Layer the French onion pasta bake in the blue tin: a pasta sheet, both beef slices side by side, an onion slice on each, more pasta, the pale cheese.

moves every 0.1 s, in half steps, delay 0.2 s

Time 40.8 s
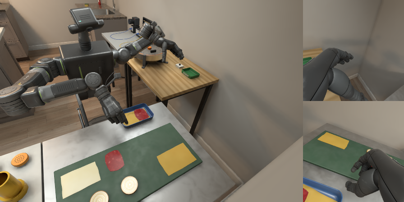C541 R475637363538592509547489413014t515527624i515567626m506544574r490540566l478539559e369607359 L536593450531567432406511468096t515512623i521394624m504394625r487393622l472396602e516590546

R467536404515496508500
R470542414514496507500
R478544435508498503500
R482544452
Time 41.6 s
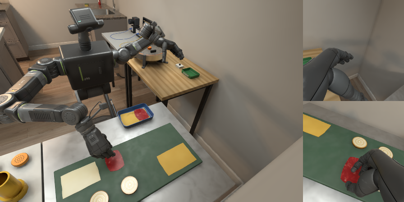C541 R466652337531593521550503413014t515527624i515567626m506544574r490540566l478539559e360615358 L536593450531567432406511468096t515512623i521394624m504394625r487393622l472396602e516590546

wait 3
Rt500497500i500502500
R496500501t500495500i500504500
R494502500
R494504500
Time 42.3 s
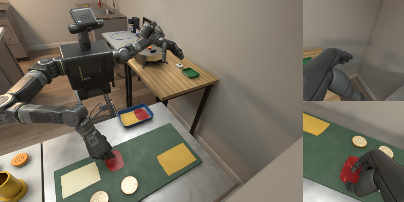C541 R466653336531593522550503413014t515526624i515568626m506544574r490540566l478539559e360616358 L536593450531567432406511468096t515512623i521394624m504394625r487393622l472396602e516590546

R494504500
R494506500
R497506500
R497508500
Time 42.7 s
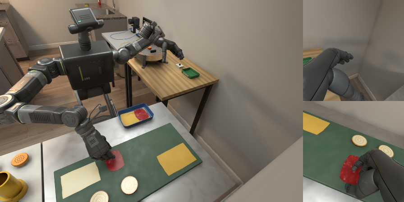C541 R465654336531593522550503413020t515522624i515571626m506544574r490540566l478539559e359617358 L536593450531567432406511468096t515512623i521394624m504394625r487393622l472396602e516590546

R497508500
R497508500
R498498501i499501500
hold
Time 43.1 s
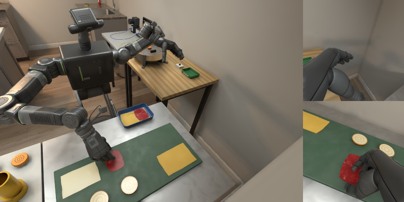C541 R465656336531593521550503413020t515522624i516571625m506544574r490540566l478539559e359617358 L536593450531567432406511468096t515512623i521394624m504394625r487393622l472396602e516590546

R497498500
hold
hold
hold
